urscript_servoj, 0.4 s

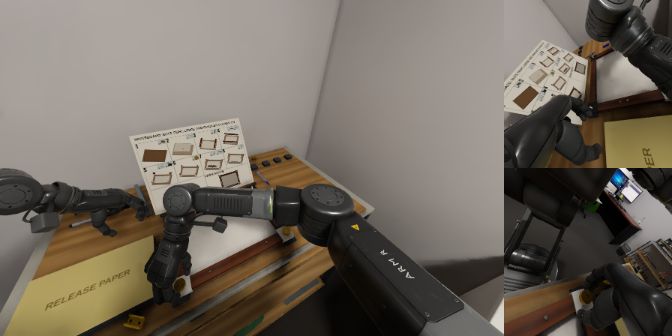R joints 88 -11 -91 73 119 -80 -80, 307 180 53, 0 0 -100, -94 35 0, 36, tips 12 19 125, 24 70 125, 6 69 126, -10 40 66, -21 39 60. L joints 96 88 -85 116 98 -58 -10, 422 349 135, 0 0 -100, -79 61 0, 51, tips 15 -13 124, 24 -80 126, 6 -80 126, -10 -40 66, -21 -39 60. Torso joints 230. Base. Head 0 30. Camera 134 2 533, 81 0 -59, 0 -100 0
servoj([1.5338, -0.1857, -1.5874, 1.2685, 2.0716, -1.3939, -1.3929]) # right
rq_move(160) # right
set_thumb([0.012, 0.019, 0.125]) # right
set_index([0.024, 0.070, 0.125]) # right
set_middle([0.006, 0.069, 0.126]) # right
set_ring([-0.010, 0.040, 0.066]) # right
set_little([-0.021, 0.039, 0.060]) # right
servoj([1.6755, 1.5273, -1.4870, 2.0277, 1.7157, -1.0118, -0.1806]) # left
rq_move(119) # left
set_thumb([0.015, -0.013, 0.124]) # left
set_index([0.024, -0.080, 0.126]) # left
set_middle([0.006, -0.080, 0.126]) # left
set_ring([-0.010, -0.040, 0.066]) # left
set_little([-0.021, -0.039, 0.060]) # left
set_torso([0.230])
set_base([0.000, 0.000, 0.0000])
set_head([-0.0017, 0.5231])

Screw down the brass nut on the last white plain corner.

servoj([1.5339, -0.1871, -1.5877, 1.2657, 2.0714, -1.3952, -1.3929]) # right
rq_move(175) # right
set_thumb([0.015, 0.026, 0.125]) # right
set_index([0.024, 0.068, 0.125]) # right
set_middle([0.006, 0.067, 0.126]) # right
servoj([1.6747, 1.5285, -1.4876, 2.0263, 1.7168, -1.0110, -0.1825]) # left
set_index([0.024, -0.079, 0.126]) # left
set_middle([0.006, -0.079, 0.126]) # left
set_ring([-0.010, -0.041, 0.065]) # left
set_base([0.000, 0.000, 0.0006])
set_head([-0.0034, 0.5224])
